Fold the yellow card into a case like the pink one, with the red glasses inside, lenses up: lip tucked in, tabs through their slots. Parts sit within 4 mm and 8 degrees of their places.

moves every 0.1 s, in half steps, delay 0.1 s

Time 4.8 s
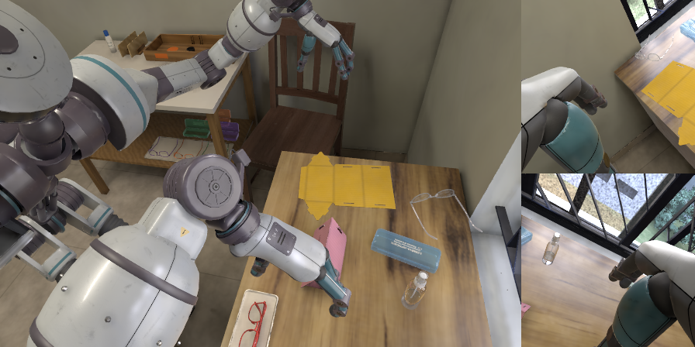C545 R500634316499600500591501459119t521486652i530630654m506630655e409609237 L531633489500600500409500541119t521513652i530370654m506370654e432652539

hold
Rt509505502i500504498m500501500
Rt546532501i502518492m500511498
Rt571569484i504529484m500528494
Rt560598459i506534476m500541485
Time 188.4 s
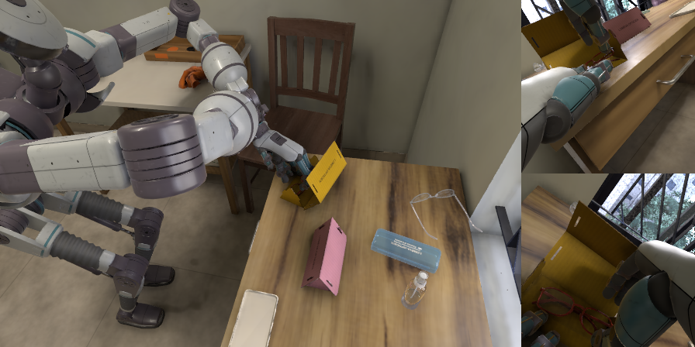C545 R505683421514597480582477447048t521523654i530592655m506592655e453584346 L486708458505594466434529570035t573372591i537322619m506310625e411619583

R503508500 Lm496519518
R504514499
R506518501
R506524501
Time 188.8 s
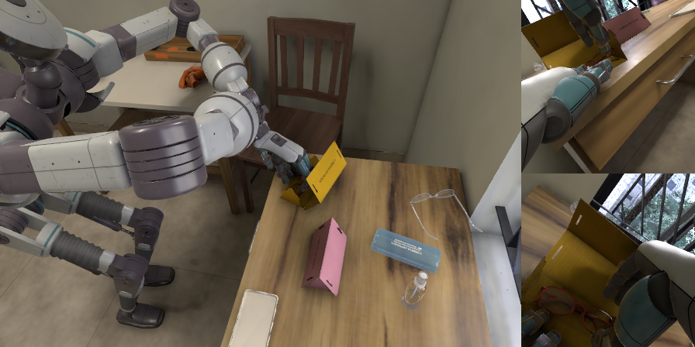C545 R505685421514597480582477447048t521523654i530593655m506592655e453584346 L486708458505594466434529570035t573372591i537322619m506310625e411619583

R504530499
R503528498
R504524499e502508503
R503514500 Lm496520518
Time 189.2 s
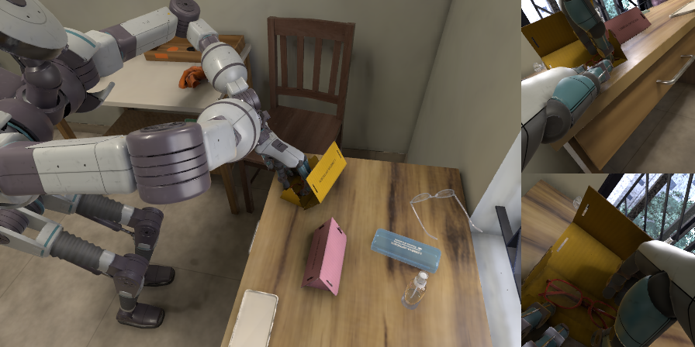C545 R505690421514597480582477447048t521523654i530593655m506592655e454588347 L486708458505594466434529570035t573372591i537322619m506310625e411619583

hold
hold
Rt500503500i500497500m500498500
Rt500507500i500494500m500495500
Rt500510500i500491500m500492500
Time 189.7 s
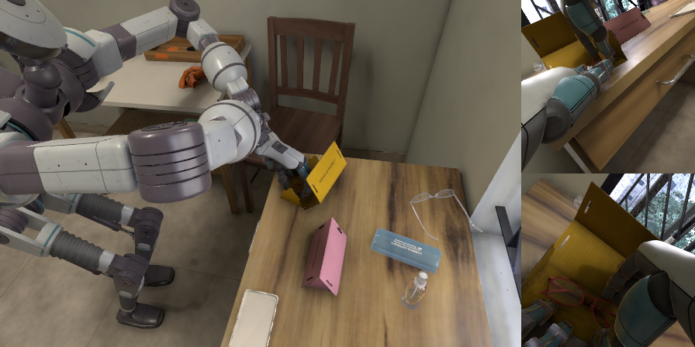C545 R505691421514597480582477447048t521524654i530592655m506592655e454588348 L486708458505594466434529570035t573372591i537322619m506311626e411619583

Rt500511500i500490500m500490500
Rt500502499i500496500m500496500
Rt500505498i500498499m500500499
Rt500507498i500498499
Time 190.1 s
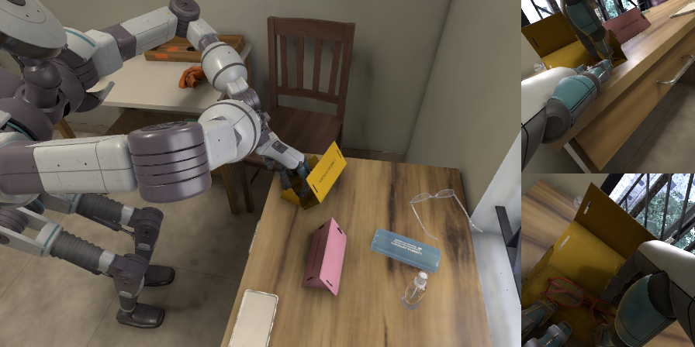C545 R505690421514597480582477447035t521529654i530585656m506585656e454588348 L486708458505594466434529570035t573372591i537322619m506311626e411619583

Lm496519517
Rm500498499
Rt501505499i500496499
hold
